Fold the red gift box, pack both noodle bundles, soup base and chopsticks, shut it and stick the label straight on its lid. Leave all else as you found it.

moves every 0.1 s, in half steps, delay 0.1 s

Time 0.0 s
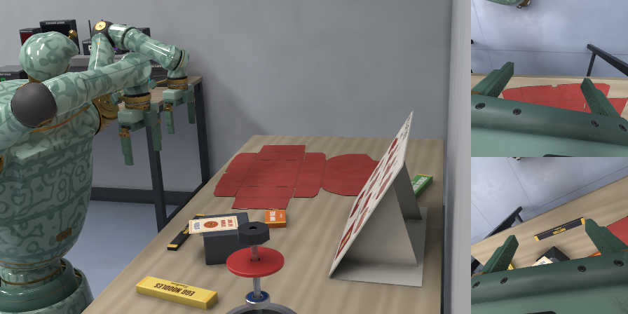C519 R434630630499600499548501588110e390578573 L448641735499600500548501588110e389568774

hold
R497496501 L498496499
R497486501e494486504 L497488501e496480494
R497474501e489472508 L497476501e494464493
R497464501e486460511 L496466503e497454496
R497458501499500497500e483456512 L497458501499500497500e498450499
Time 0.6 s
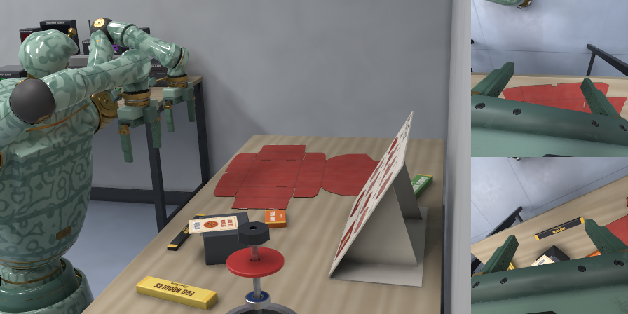C519 R434627630499600499548501588110e389575574 L448638735499600500548501588110e389564772

R497450501e482450514 L499450502e496444498
R497446501e482448516 L497446501e496444498
R497452501e484452515 L498450499e502450501
R500458500e487456514 L500456500e505454504
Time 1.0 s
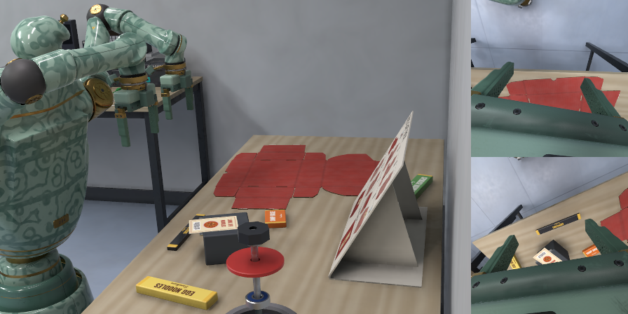C519 R434617630501600499548501588110e385564576 L448628735500600499548500588110e388552772

R500460500e487456514 L500460500e505454504
R500456500e487456514 L500458500e503454504
R497458501e490460513 L498458499e505456504
R499458502e490458513 L498458499e505456504
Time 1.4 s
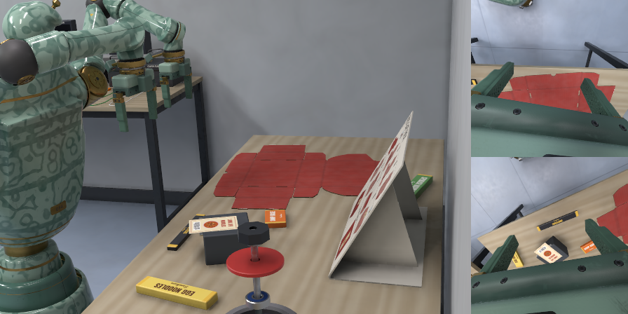C519 R434607630500600499547501588110e382555579 L448619735500600499548500588110e389542773

R500456500e490456513 L500456500e503454504
R500454500e488456512 L500454500e503456504
R498458499e490458511 L500458500e503458504
R498460499e490460511 L500460500e503458504
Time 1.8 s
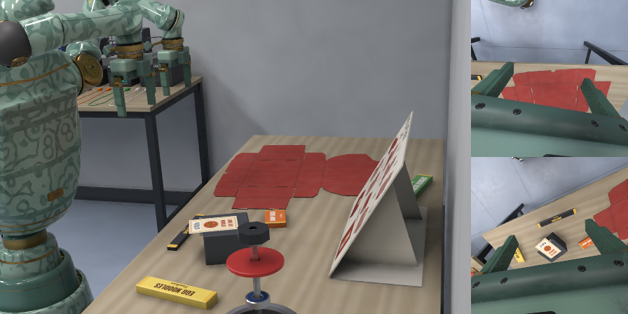C519 R434598630501600499548501588110e379545582 L448609735500600499548500588110e389533773

R500462500e492460512 L500460500e503458504
R500458500e491458514 L498456499e503458504
R500458500e492458512 L498458499e504458502
R500460500e493460510 L500460500e505458503
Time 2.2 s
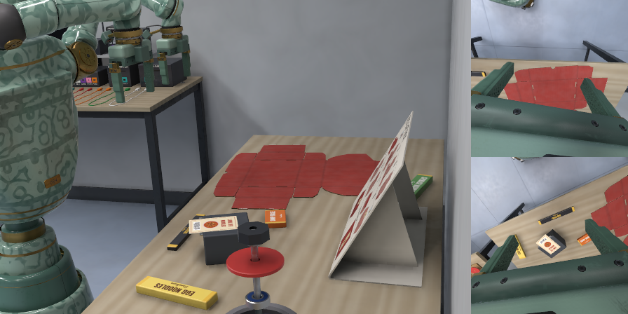C519 R434590630500600499547501588110e377536584 L448601735500600499548501588110e390524774

R500460500e493460510 L500460500e505458503
R501458498500500500500e492458512 L500458500e504456502
R500458500e492458512 L500456500500500500500e504458502
R500460500502500501500e495460511 L500460500e505460503
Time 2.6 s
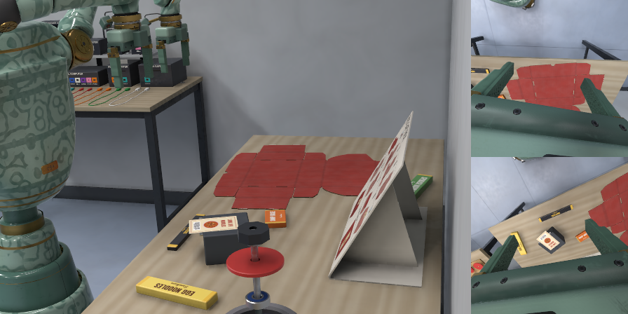C519 R434581630500600499547501588110e376528587 L448592735500600499548501588110e391514775

R500468500e497464507 L500470500e510462502
R501480498e498476504 L500478500e508472502
L500490500500500500500
hold
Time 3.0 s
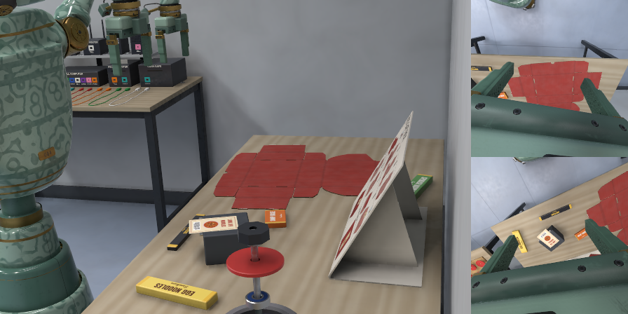C519 R434574630500600500547501588110e375520588 L448585735500600499548501588110e392506775

L501498498
L498496499500500500500
hold
hold
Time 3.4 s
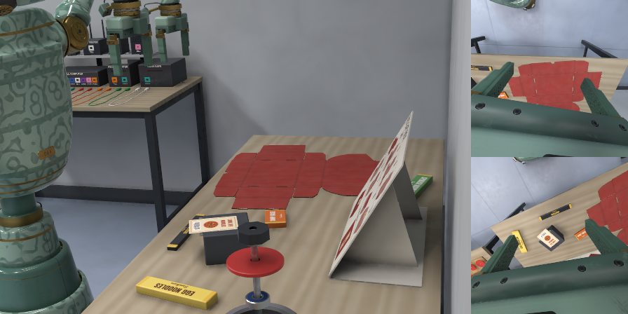C519 R434574630500600500547500588110e375520588 L448585735500600500548501588110e392506775

L500498500 B501503501
B504510505
B508520509
R504500506499500502500 B512529513
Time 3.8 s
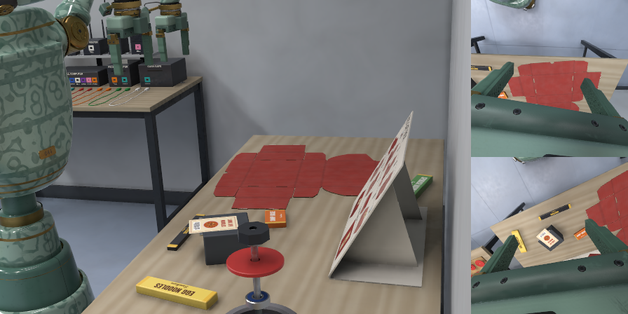C519 R435574631500600500547500588110e377520589 L449585736500600500548500588110e393506777

B516538517
B519545520
B521551523
B523557525
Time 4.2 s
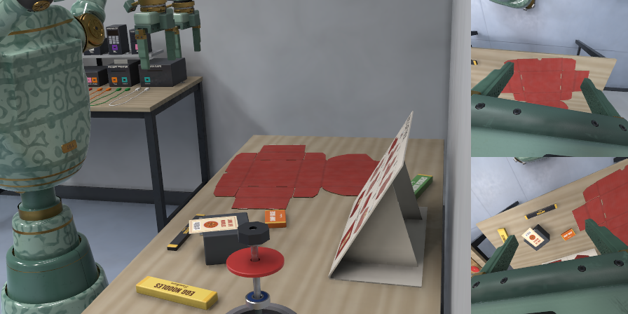C519 R451574647499600500543501590110e394520602 L459585753500600500543500590110e401506790

B524562527
B525564528
R499498502 B525565529
B525564528
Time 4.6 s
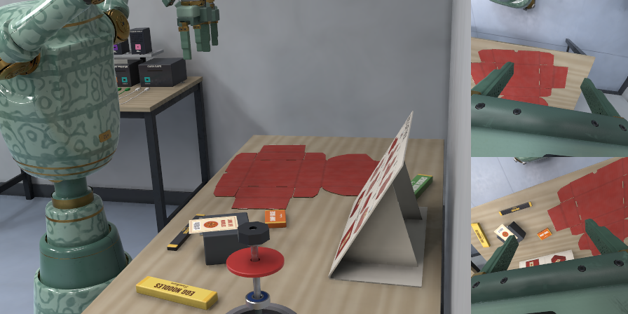C519 R474574675499600499535501593110e420520626 L474585781500600499536501593110e413506813

B525562527
B524558526
B521554525
B519547522
